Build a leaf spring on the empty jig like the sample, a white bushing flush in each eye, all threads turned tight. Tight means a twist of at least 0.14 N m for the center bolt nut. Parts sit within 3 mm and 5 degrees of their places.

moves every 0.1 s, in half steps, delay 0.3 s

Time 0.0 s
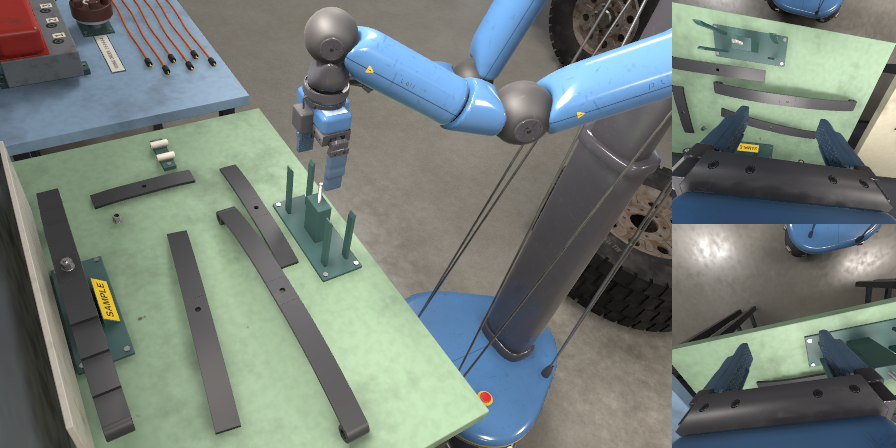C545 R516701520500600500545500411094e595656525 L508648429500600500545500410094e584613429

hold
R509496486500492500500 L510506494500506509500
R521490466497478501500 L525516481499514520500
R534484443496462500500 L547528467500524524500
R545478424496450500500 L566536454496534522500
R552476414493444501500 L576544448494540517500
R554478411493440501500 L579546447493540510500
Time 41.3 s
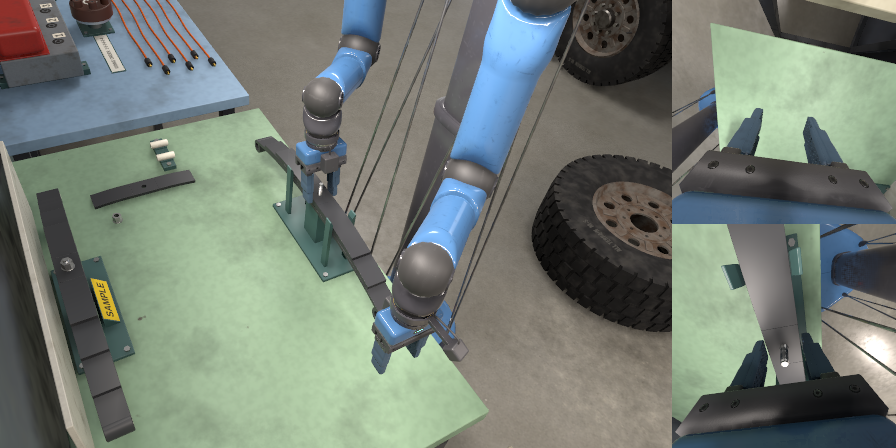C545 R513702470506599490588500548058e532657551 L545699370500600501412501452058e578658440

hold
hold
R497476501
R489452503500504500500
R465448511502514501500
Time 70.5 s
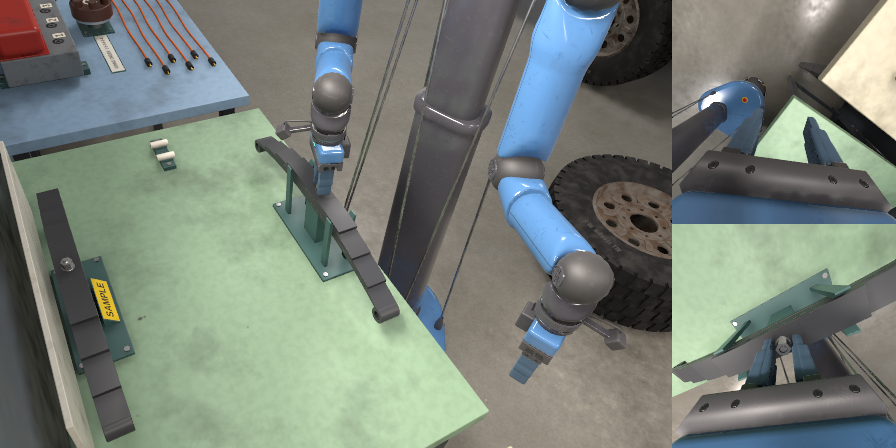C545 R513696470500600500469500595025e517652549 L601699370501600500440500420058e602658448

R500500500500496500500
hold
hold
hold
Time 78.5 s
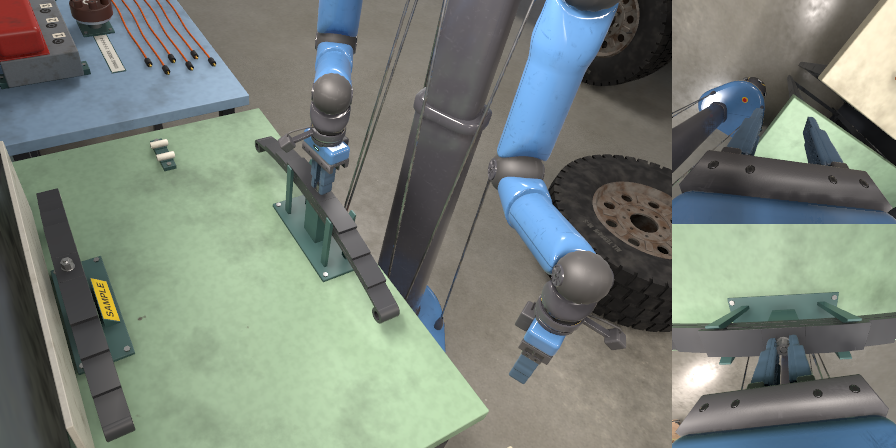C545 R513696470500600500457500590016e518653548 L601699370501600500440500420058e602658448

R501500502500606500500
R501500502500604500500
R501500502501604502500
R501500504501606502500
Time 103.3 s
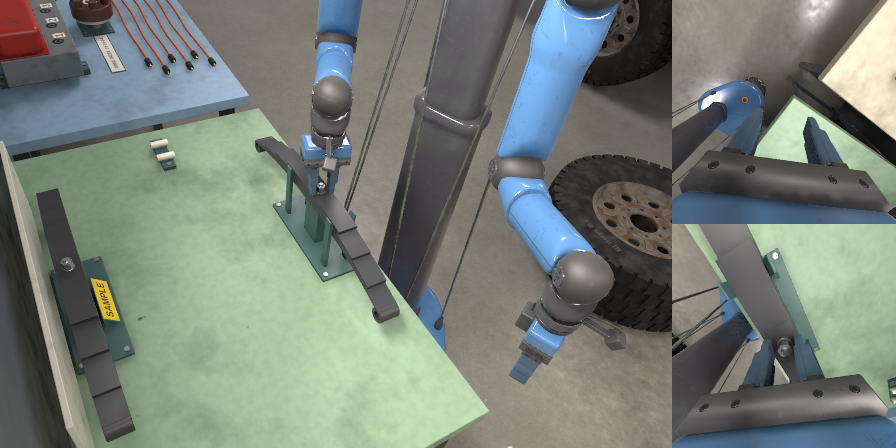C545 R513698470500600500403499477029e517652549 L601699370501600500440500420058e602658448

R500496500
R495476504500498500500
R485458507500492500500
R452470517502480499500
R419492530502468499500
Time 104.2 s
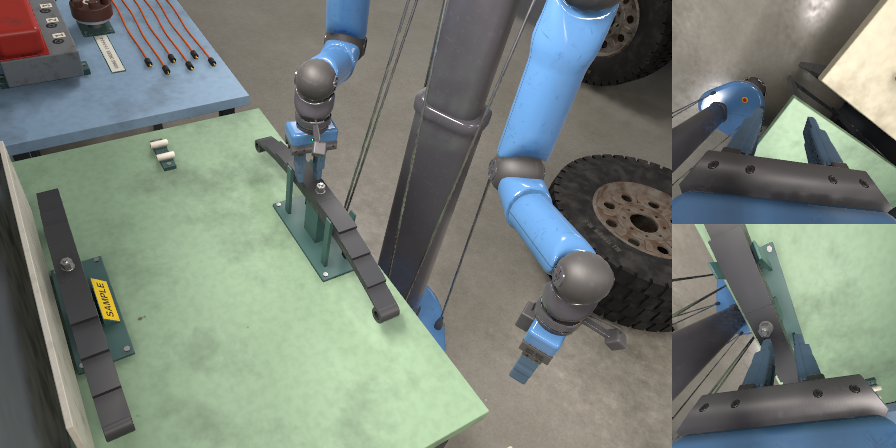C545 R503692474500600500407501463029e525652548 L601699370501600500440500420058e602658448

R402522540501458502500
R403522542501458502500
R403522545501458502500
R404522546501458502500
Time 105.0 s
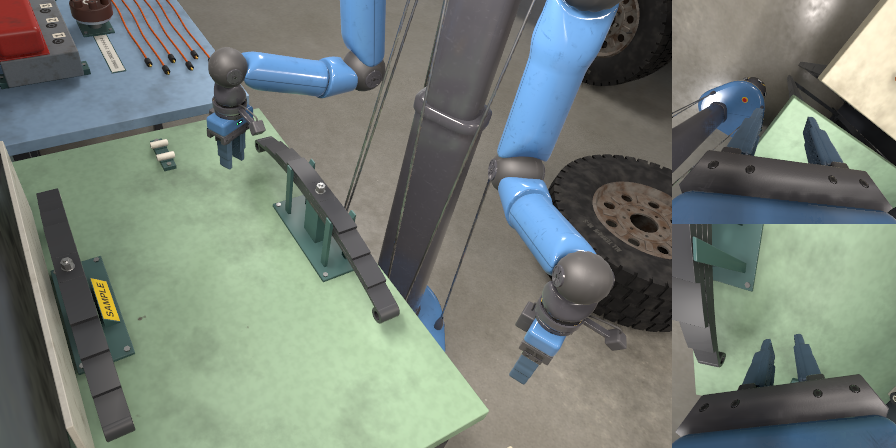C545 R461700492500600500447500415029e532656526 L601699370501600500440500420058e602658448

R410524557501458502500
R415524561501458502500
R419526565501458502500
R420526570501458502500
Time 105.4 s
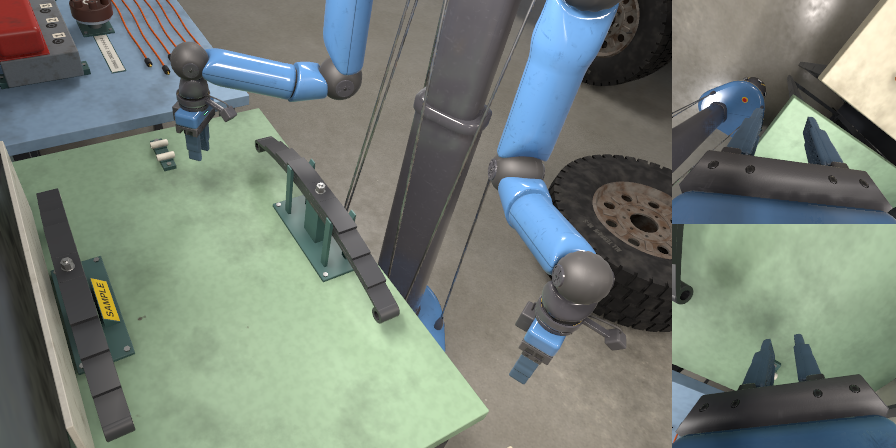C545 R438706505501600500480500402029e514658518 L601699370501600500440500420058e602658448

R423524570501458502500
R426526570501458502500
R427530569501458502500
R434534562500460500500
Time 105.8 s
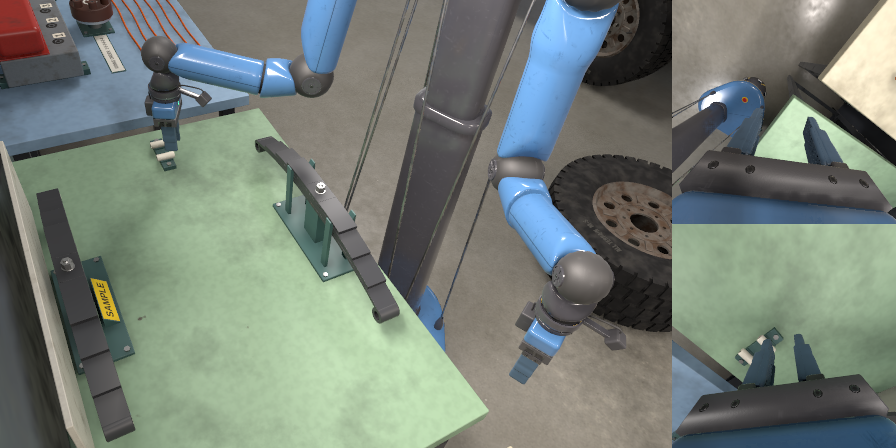C545 R422711518501600500508500400029e502657518 L601699370501600500440500420058e602658448

R457538539500468500500
R482536516501478502500
R495524504501488502500
R498510501
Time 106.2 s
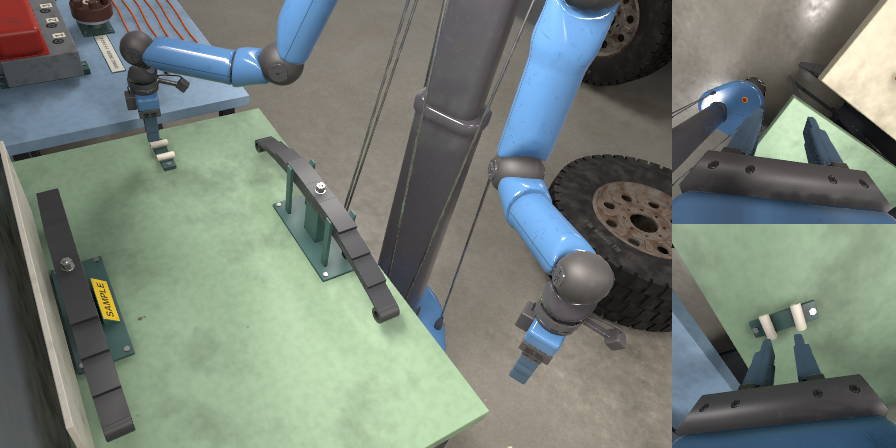C545 R406719534501600500541499409029e483652523 L601699370501600500440500420058e602658448

R500502500501498502500
hold
R500500500500500500500
hold
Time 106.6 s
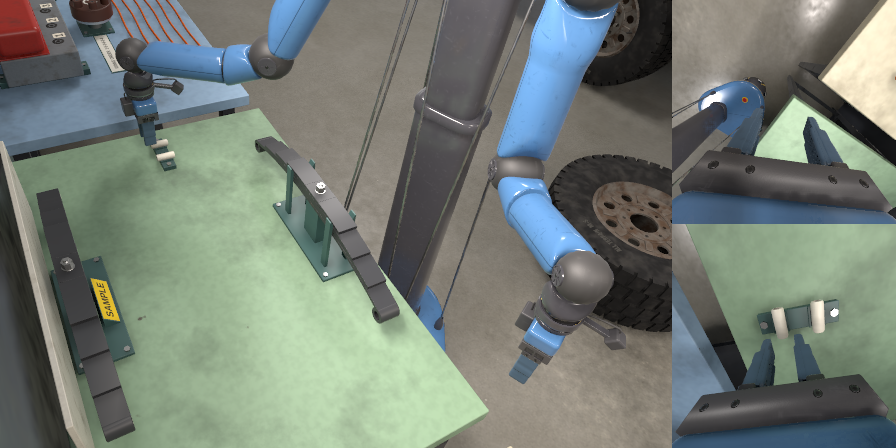C545 R404723535500600500548500412029e482651523 L601699370501600500440500420058e602658448

R500502500
R504512502
R505522504
R505524504
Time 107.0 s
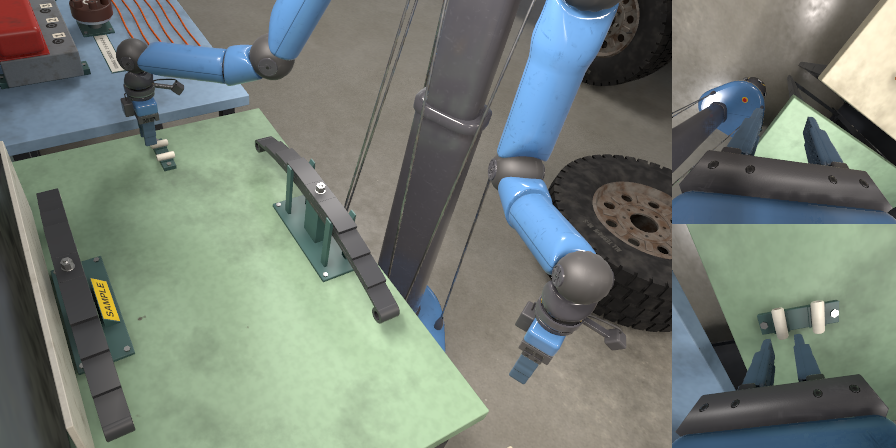C545 R404723535500600500549500413029e482651523 L601699370501600500440500420058e602658448

R501520502
R501512502
R500504500
hold
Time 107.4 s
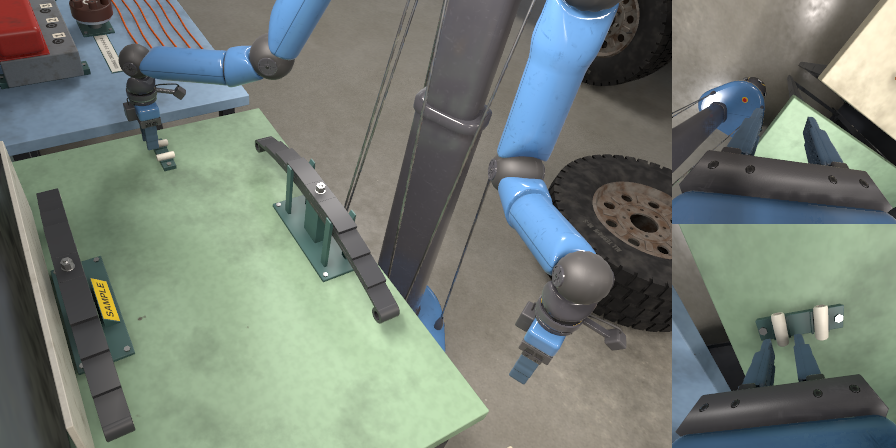C545 R405727535500600500549500413029e482651523 L601699370501600500440500420058e602658448

R500498500500502500480
hold
R500500500
hold
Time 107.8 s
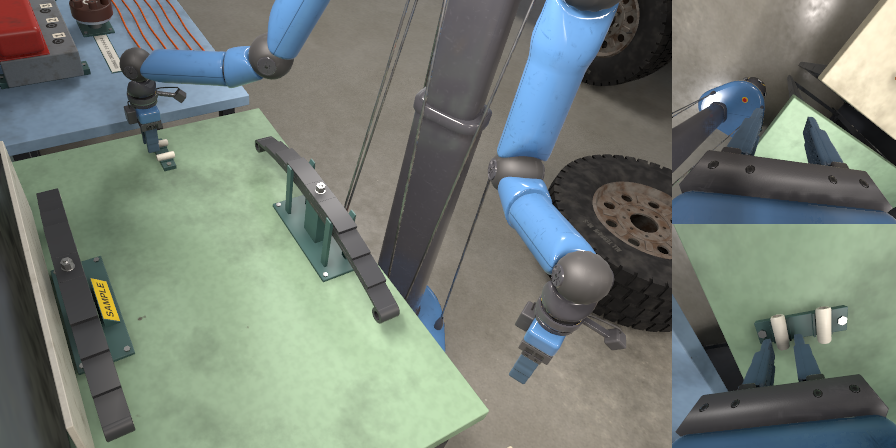C545 R405729536500600500548500412029e482651523 L601699370501600500440500420058e602658448

hold
hold
hold
hold
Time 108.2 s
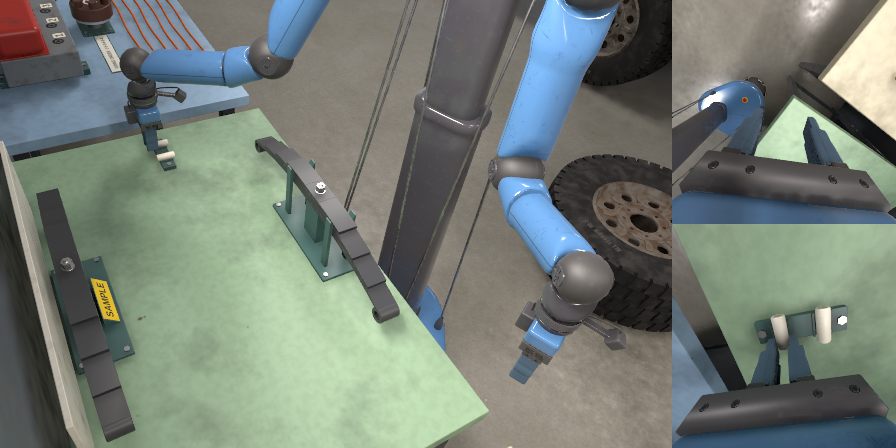C545 R405729535500600500548500412016e482651523 L601699370501600500440500420058e602658448

R505474496
R513452487
R536456462499498498500
R559472436
R571486425499500498500
R574496420
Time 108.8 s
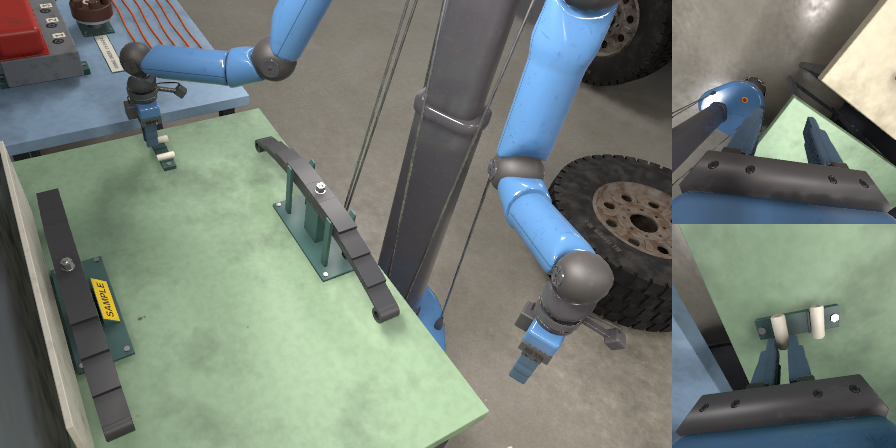C545 R407723533500600500548500412016e488653522 L601699370501600500440500420058e602658448

R574500420496500498500
R576500421
R576500421
R576500421
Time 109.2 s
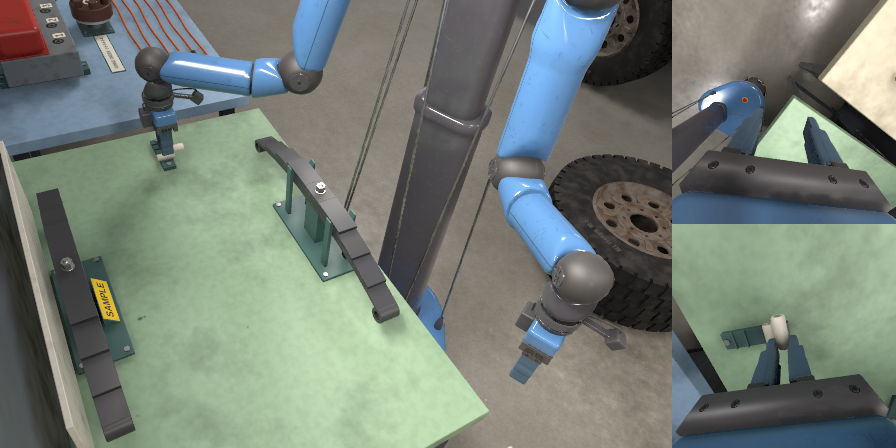C545 R423720516501600500548499412016e504657518 L601699370501600500440500420058e602658448

R573498421496500498500
R573498421
R574500420
R574500420498500497500
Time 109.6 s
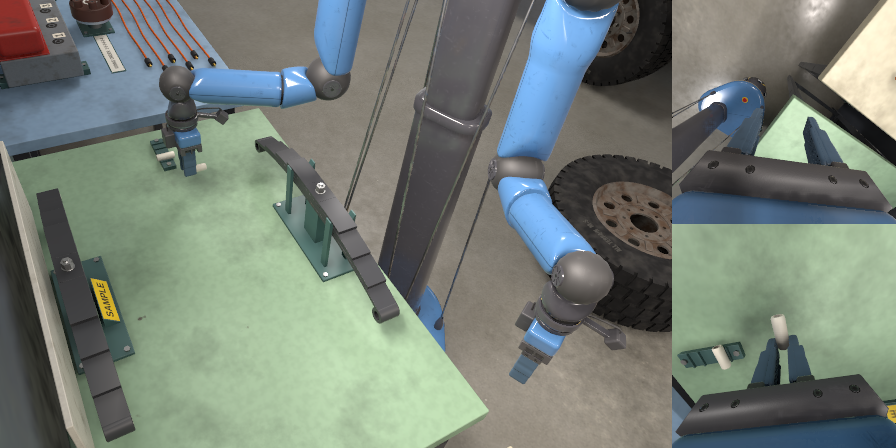C545 R439720499501600498548498413016e518658519 L601699370501600500440500420058e602658448

R574500420
R574500420496500498500
R573498421
R574498420496500498500
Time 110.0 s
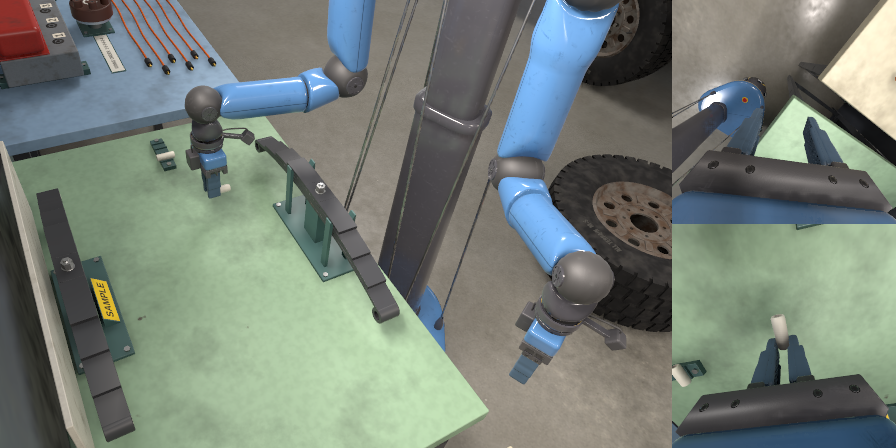C545 R456719481502600497548497413016e524657523 L601699370501600500440500420058e602658448

R574500420
R573500418
R573500418498500497500
R573498418
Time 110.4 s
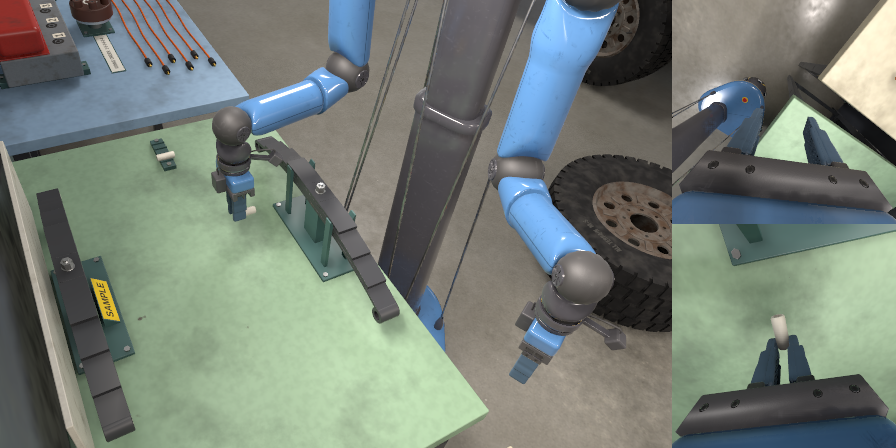C545 R470719466502600496548495413016e524657526 L601699370501600500440500420058e602658448

R573498418496500498500
R573498418
R574500420
R573498418498500497500
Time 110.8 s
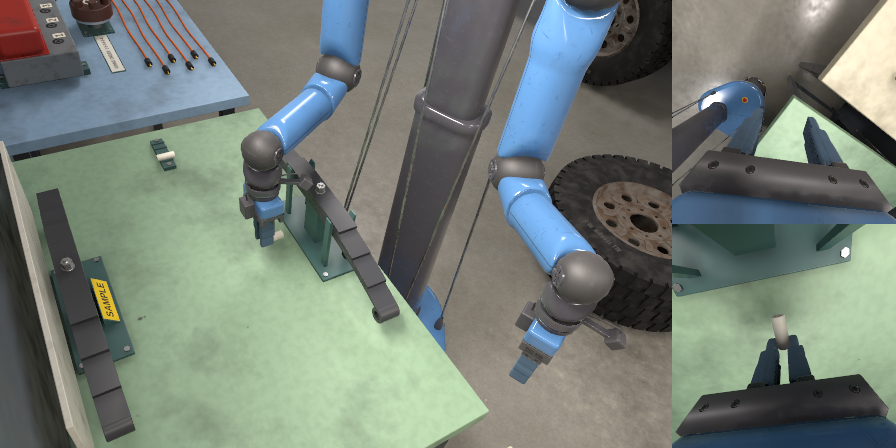C545 R486719448503600495548494413016e518658524 L601699370501600500440500420058e602658448

R575498417
R575498417
R573498418497500500500
R573498418496500498500
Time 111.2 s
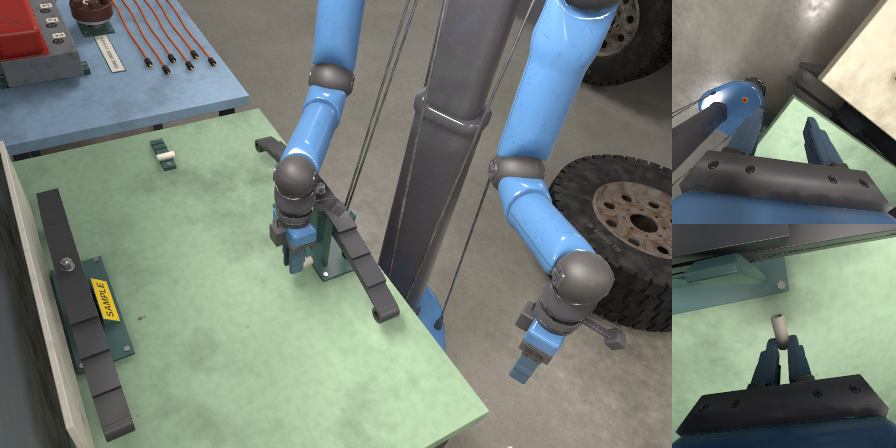C545 R505719429504600493548492413016e515657510 L601699370501600500440500420058e602658448

R573498421
R568496424
R553496441
R536498462
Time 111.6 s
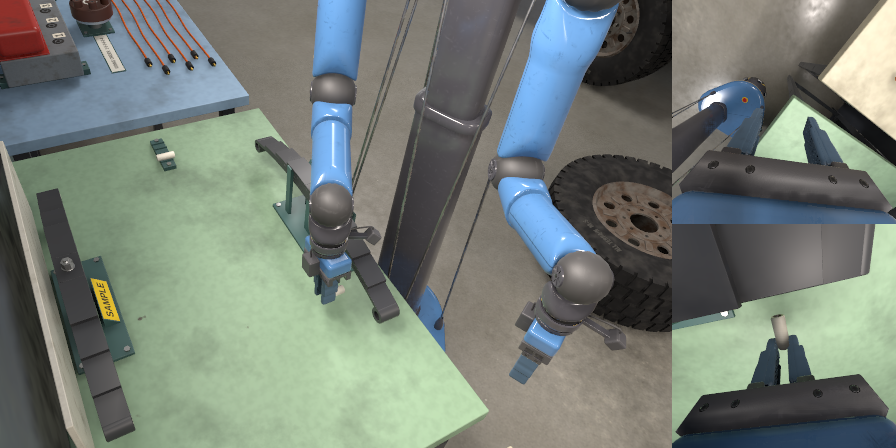C545 R521719411505600492548491413016e517654493 L601699370501600500440500420058e602658448

R518500481499500498500
R507498492
hold
hold
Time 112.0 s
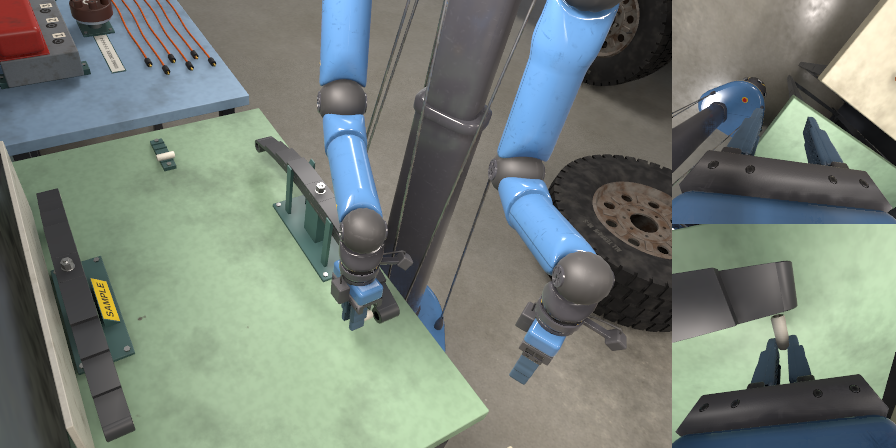C545 R531718400505600492548491413016e520651484 L601699370501600500440500420058e602658448

hold
hold
hold
R498502501498500501500
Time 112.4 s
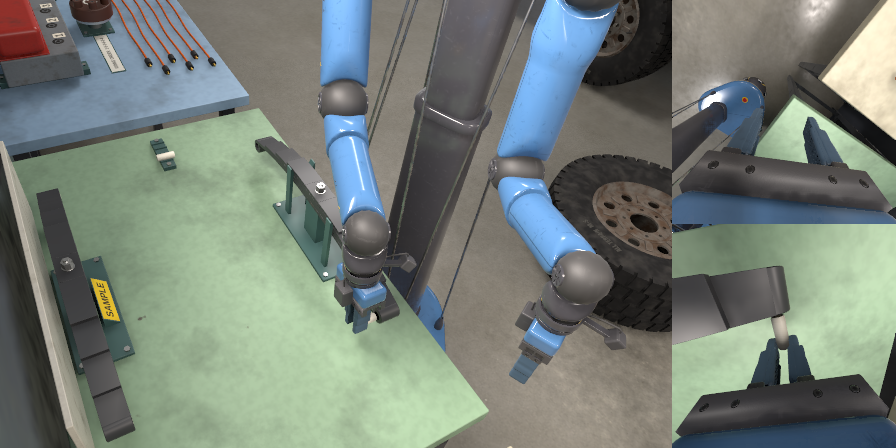C545 R532718399505599491548490413016e520651483 L601699370501600500440500420058e602658448

hold
R504500505
R509498505
R511500507
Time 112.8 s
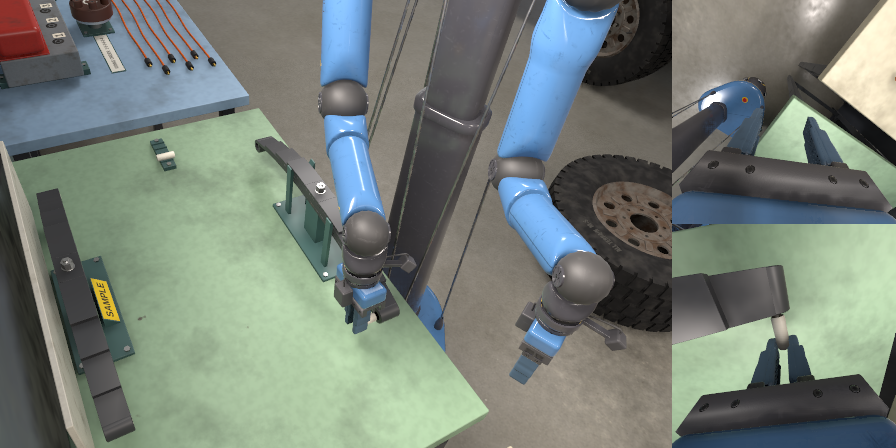C545 R532719399505599491548489413016e520651484 L601699370501600500440500420058e602658448

R511500507
R509500505
R511500507
R511500507
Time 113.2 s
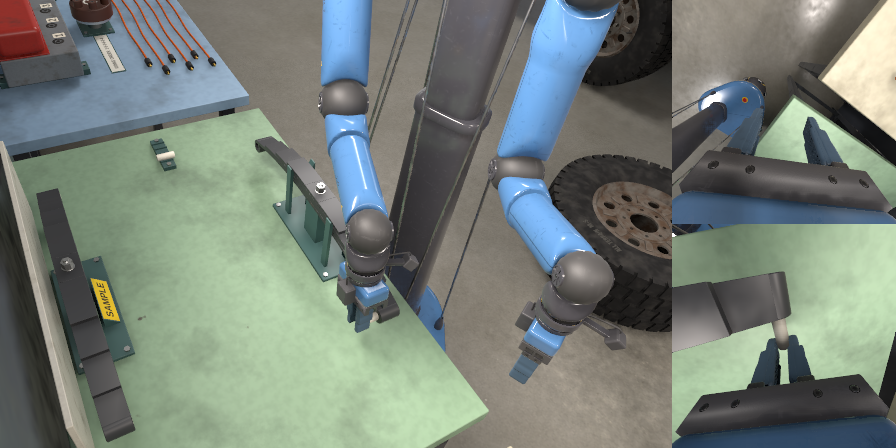C545 R534719400505599490548489413016e520651485 L601699370501600500440500420058e602658448

R511500507
R509500505
R509500505
R509500505
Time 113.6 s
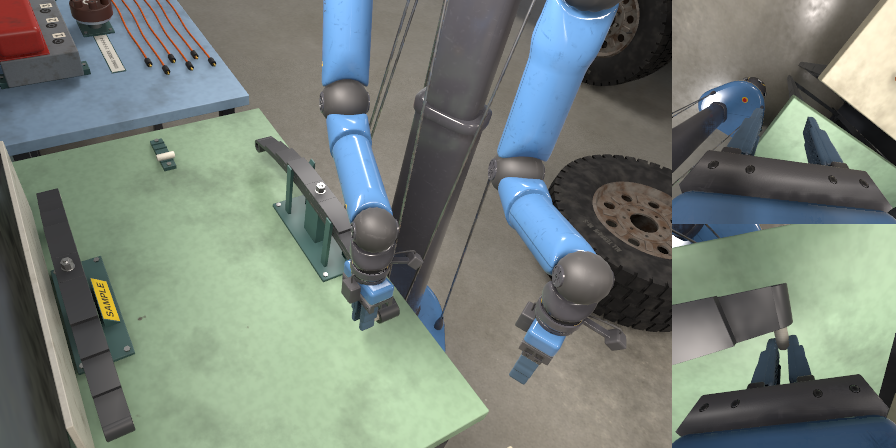C545 R536719401505599490548489413016e521652486 L601699370501600500440500420058e602658448

R511500507
hold
hold
hold
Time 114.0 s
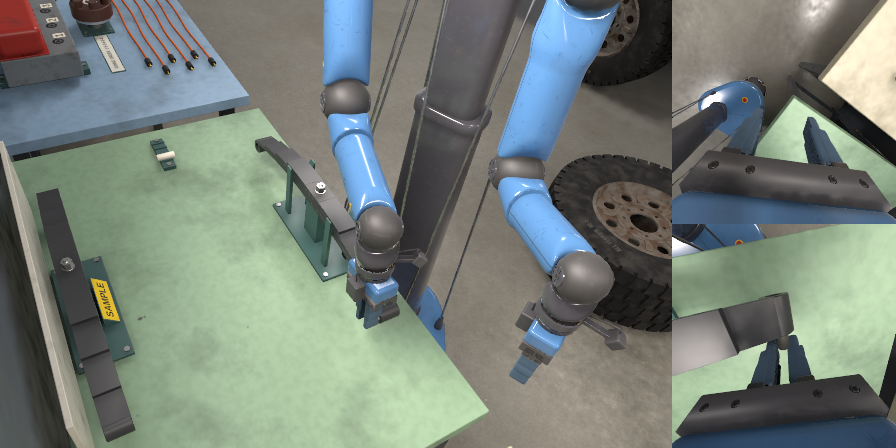C545 R538719402505599491548489413016e521652486 L601699370501600500440500420058e602658448

R500500500500500500510
R500500500500500500508
hold
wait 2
R500498500
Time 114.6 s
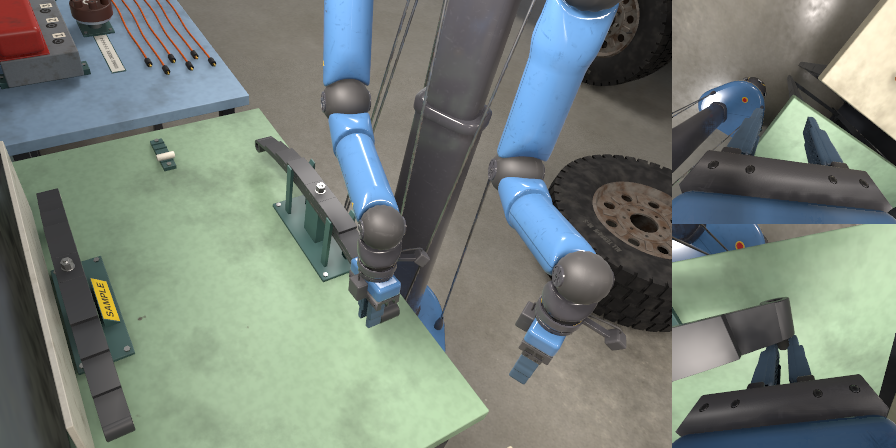C545 R539719403505599490548489413016e522652487 L601699370501600500440500420058e602658448

hold
hold
R488500494
R479502489
R480512488
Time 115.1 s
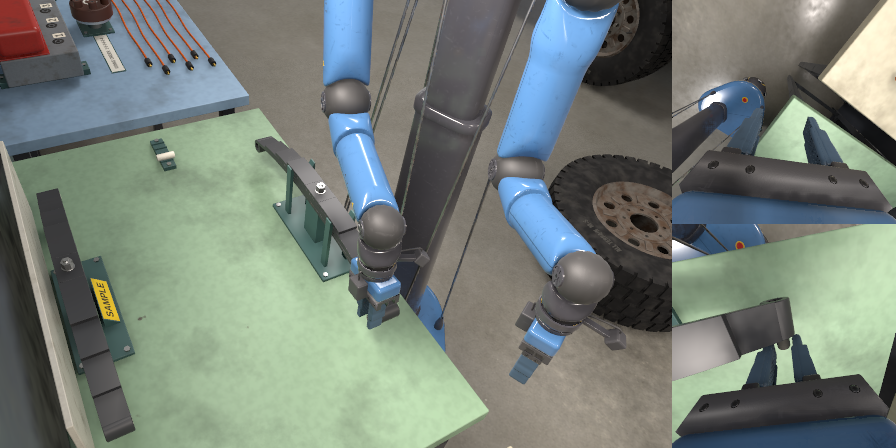C545 R539719403505599491548489413024e522652487 L601699370501600500440500420058e602658448

R484522489502500499500
R492526493
R500522497
R502512499
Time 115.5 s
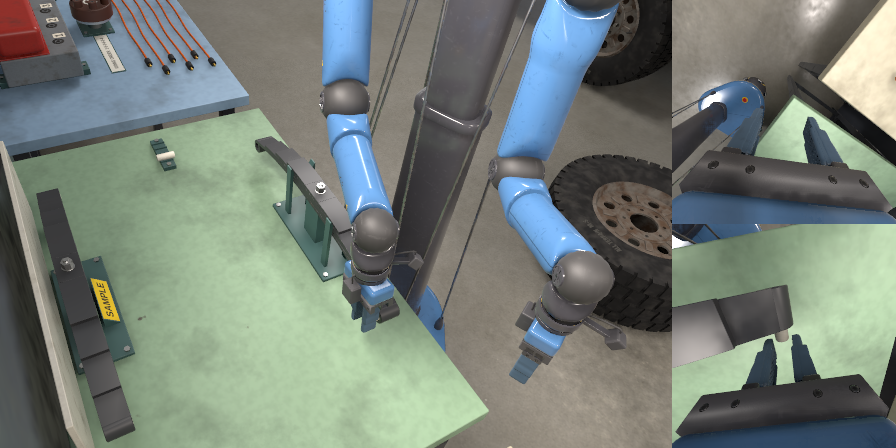C545 R535720401505599491548489413024e521651485 L601699370501600500440500420058e602658448

hold
hold
R500500503500500500476
hold
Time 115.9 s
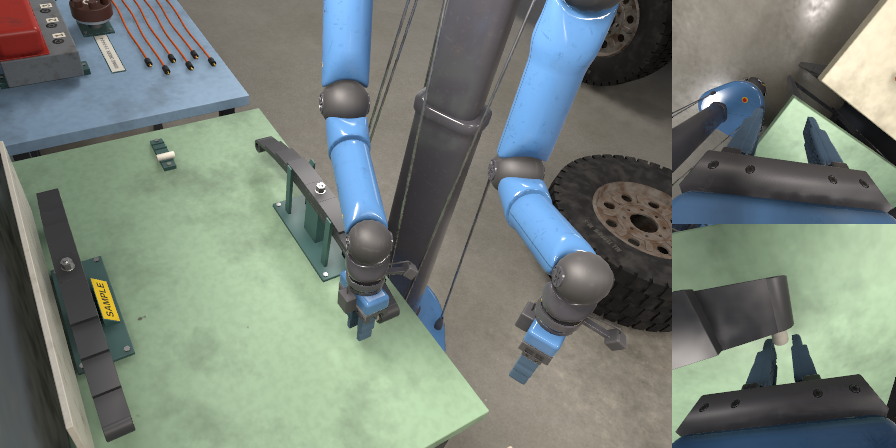C545 R534724400506599491548490413024e521650483 L601699370501600500440500420058e602658448

R500500500
hold
hold
hold
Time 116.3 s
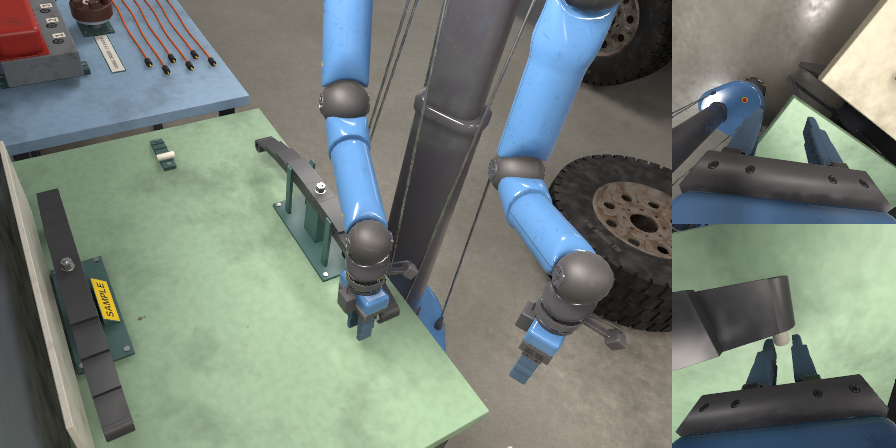C545 R534725400506599491548490413019e521651483 L601699370501600500440500420058e602658448

hold
hold
R509500505
R517500509
R519498511
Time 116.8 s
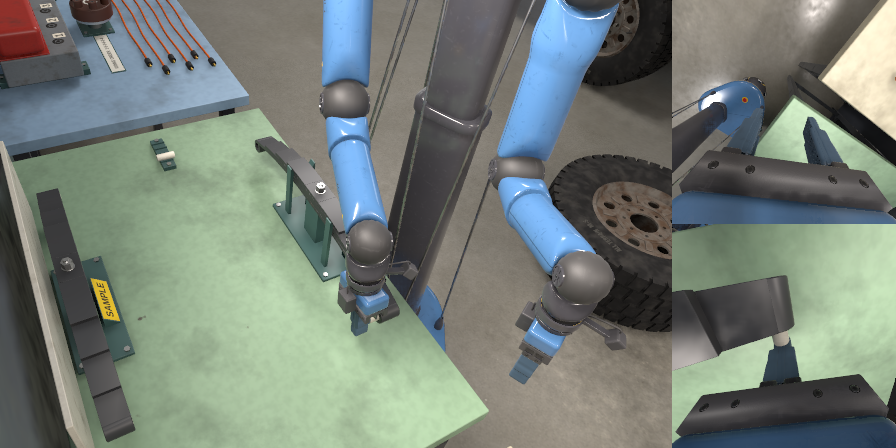C545 R534725400506599491548490413000e521650483 L601699370501600500440500420058e602658448

R517498509
R513500507
R509500505
R505500504
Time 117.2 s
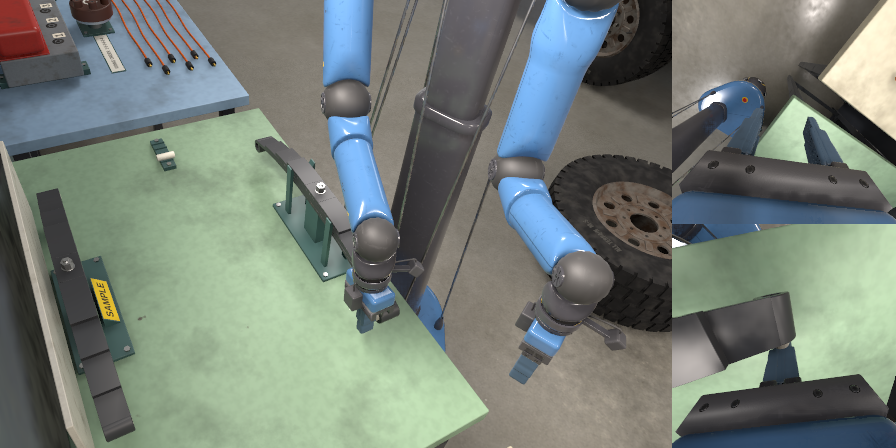C545 R538724402505599491548490413000e521651484 L601699370501600500440500420058e602658448

hold
hold
hold
R496482498
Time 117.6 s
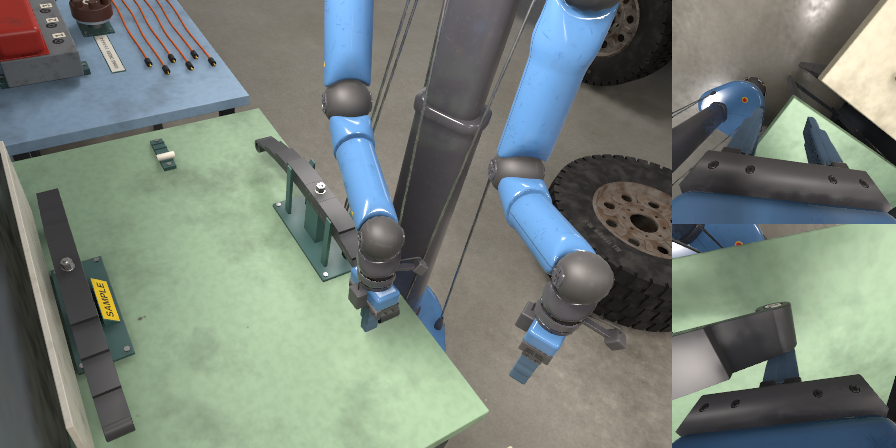C545 R539724403505599491548490413000e522651485 L601699370501600500440500420058e602658448

R492462496
R493440498
R497430500
R499440498
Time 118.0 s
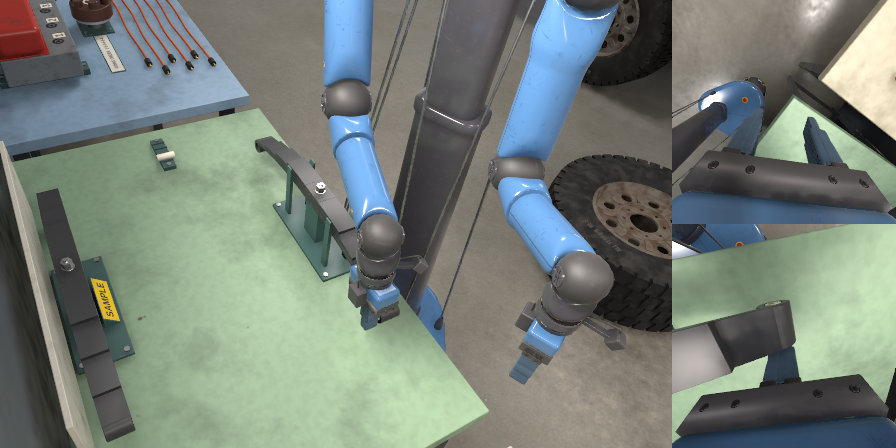C545 R539720402506599491548490413000e522651485 L601699370501600500440500420058e602658448

R500458500
R500478500
hold
hold
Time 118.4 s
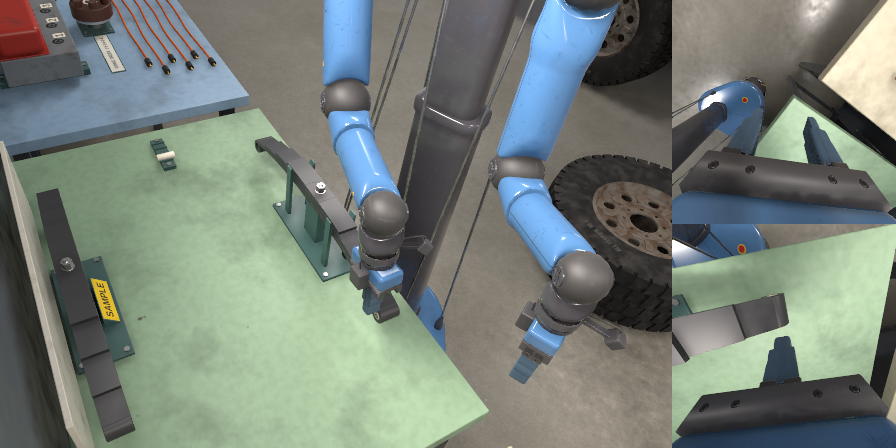C545 R538708402506599491548489413000e521652486 L601699370501600500440500420058e602658448

hold
B500500496
B500500485
B500500469
B500500454
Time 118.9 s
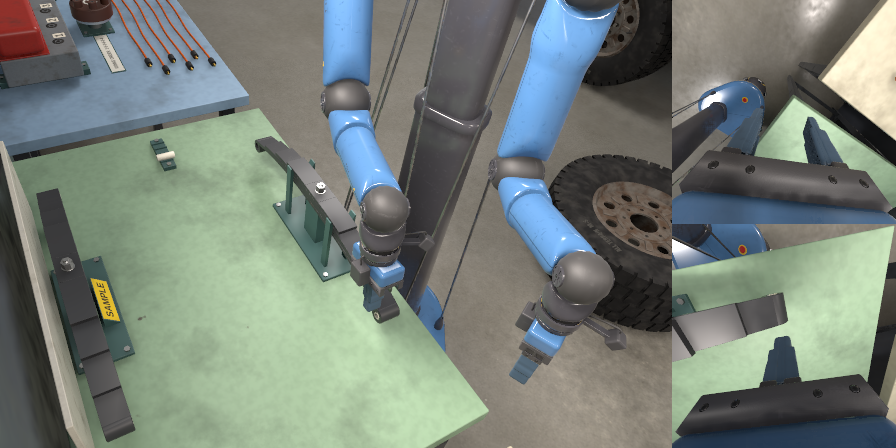C545 R538707402506599491548490413000e521652486 L601699370501600500440500420058e602658448

B500500443
B500500436
B499500432
B499499433
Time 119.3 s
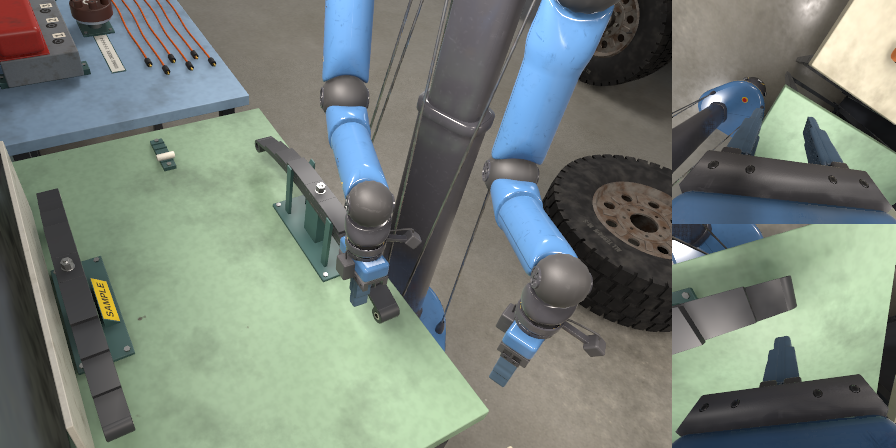C545 R528707406504599491538490408000e520652493 L586699368500600500432500427058e595658445

B500499439
B500500449
B500501461
B500500477
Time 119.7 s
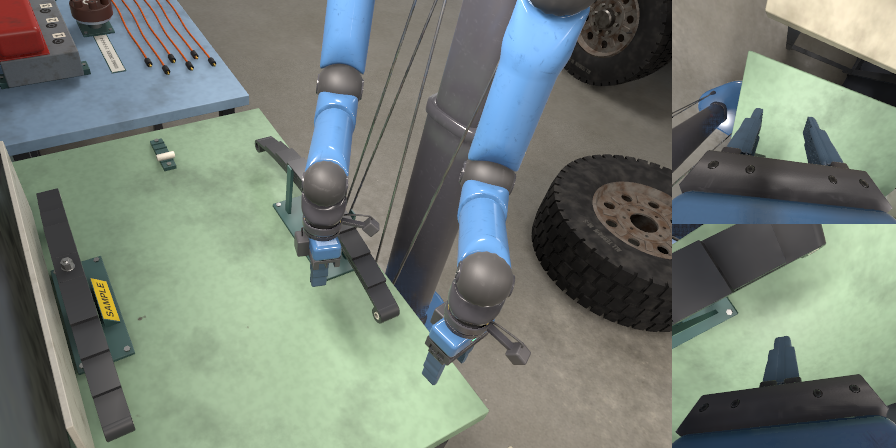C545 R509707418503599490519490402000e519652504 L558699368501600500418501443058e583658441

hold
hold
hold
hold
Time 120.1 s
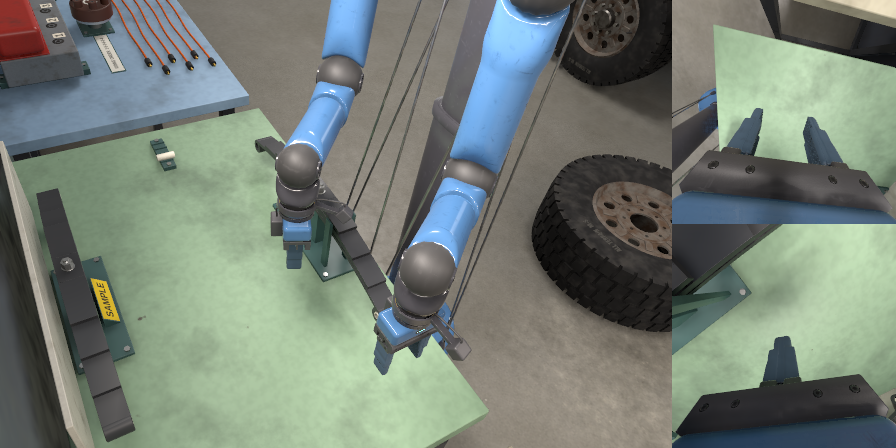C545 R500707424502599490508490401000e519652508 L545699370501600500413501451058e578658441

R500500500
hold
hold
hold
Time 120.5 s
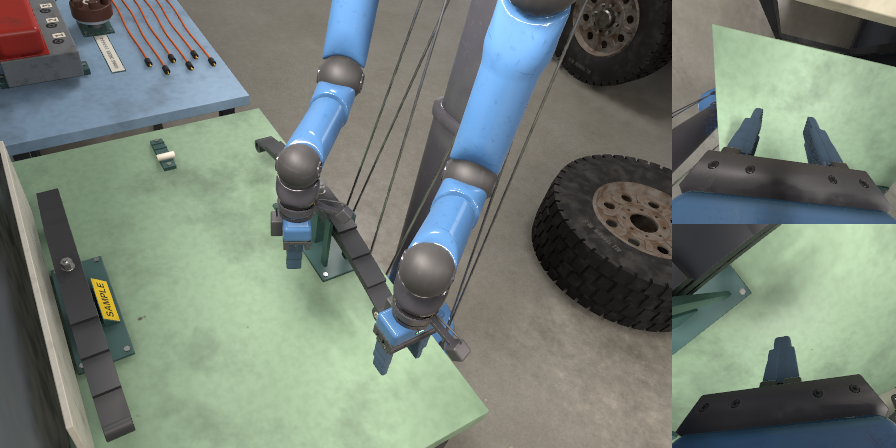C545 R501707424502599490509490401000e519652508 L545699370501600500413500451058e578658441

R483502518500498500530
R465504540502496501500
R449506561502494501500
R435506574502492501500
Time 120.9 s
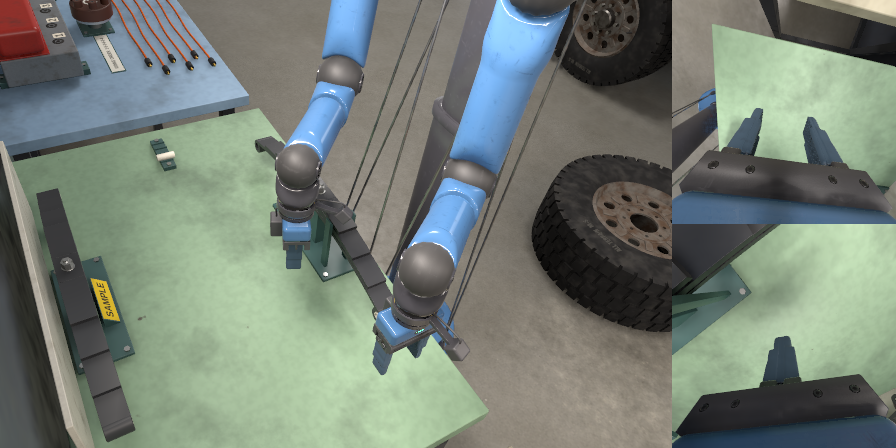C545 R500707424502599490509490401000e519652509 L545699370501600500413500451058e578658441

R429508580502492501500
R432508579502492501500
R433508578504490502500
R431508577504490502500
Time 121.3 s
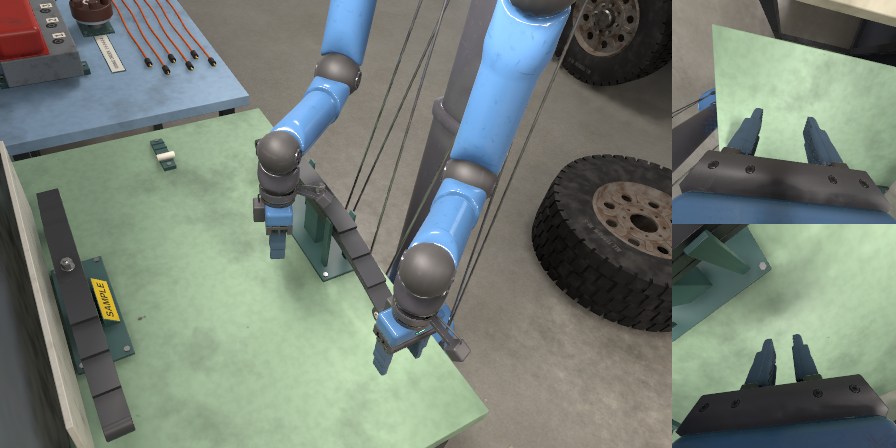C545 R488708438502600491514491401030e518655519 L545699370501600500413500451058e578658441

R430508578504492502500
R430508578504492502500
R430508578504492502500
R430508578502492501500
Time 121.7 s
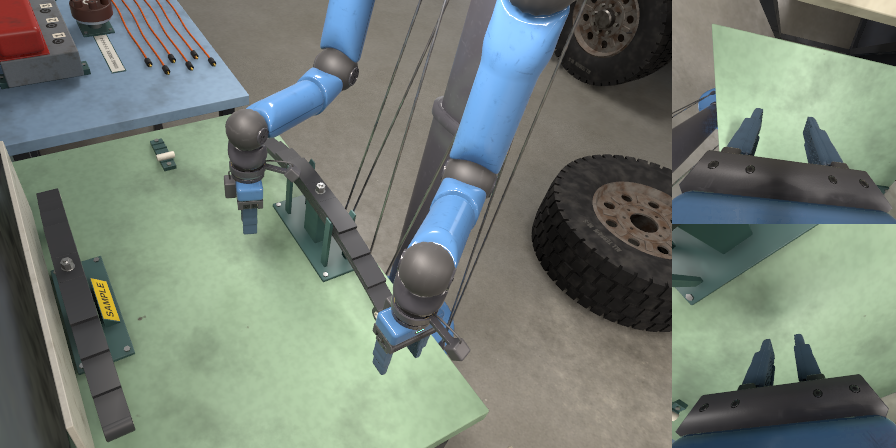C545 R474710454502600492520492402030e517656525 L545699370501600500413500451058e578658441

R430508578502492501500
R430506578504492502500
R430506578504492502500
R430508578504490502500
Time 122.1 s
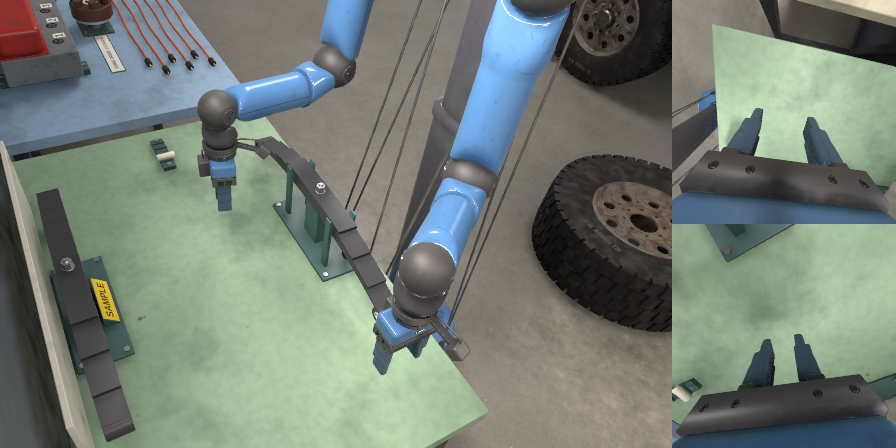C545 R457712473502600494527494404030e516657530 L545699370501600500413500451058e578658441

R429508577504490502500
R428508579504492502500
R430508578504492502500
R430506578504492502500
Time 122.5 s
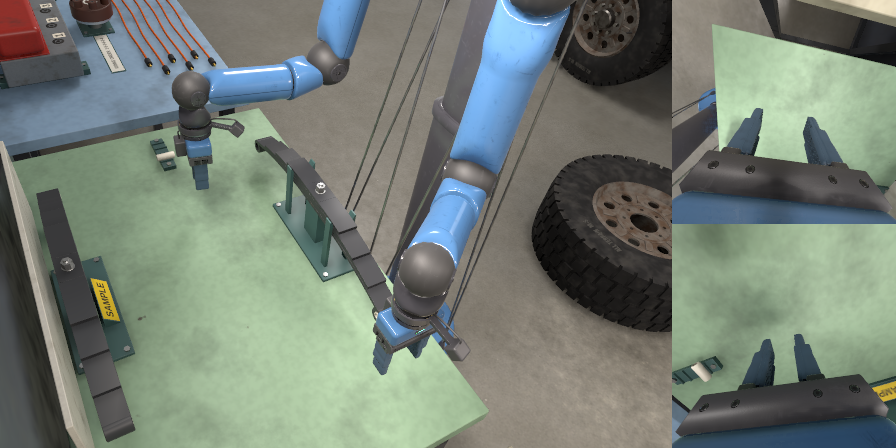C545 R444714489501600495533495406030e512656531 L545699370501600500413500451058e578658441

R430506578504492502500
R431508577504492502500
R432512575504492502500
R439518567502492501500
